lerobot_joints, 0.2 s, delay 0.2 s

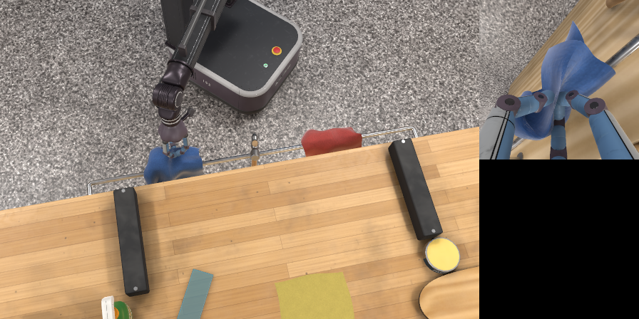R joints 75 163 163 8 -72 -44, 298 -805 811, 21 -26 -94, 81 -49 32, 1, tips 0 -15 144, 5 0 145, -5 1 144. Torso joints 563. Camera 799 -1259 2419, -18 32 -93, 83 56 3
{"j1.pos": 75.2, "j2.pos": 163.0, "j3.pos": 163.0, "j4.pos": 8.4, "j5.pos": -72.2, "j6.pos": -44.3, "grip.pos": 1, "thumb_x.pos": 0.0, "thumb_y.pos": -15.1, "thumb_z.pos": 144.3, "index_x.pos": 5.2, "index_y.pos": -0.2, "index_z.pos": 144.7, "middle_x.pos": -4.7, "middle_y.pos": 1.3, "middle_z.pos": 144.0, "t1.pos": 562.7}

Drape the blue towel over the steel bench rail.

{"j1.pos": 75.2, "j2.pos": 163.8, "j3.pos": 163.8, "j4.pos": 8.4, "j5.pos": -72.5, "j6.pos": -44.2, "grip.pos": 9, "thumb_x.pos": 0.0, "thumb_y.pos": 1.5, "thumb_z.pos": 135.2, "index_x.pos": -18.9, "index_y.pos": -11.3, "index_z.pos": 126.0, "middle_x.pos": 17.7, "middle_y.pos": -9.9, "middle_z.pos": 126.5, "t1.pos": 560.1}
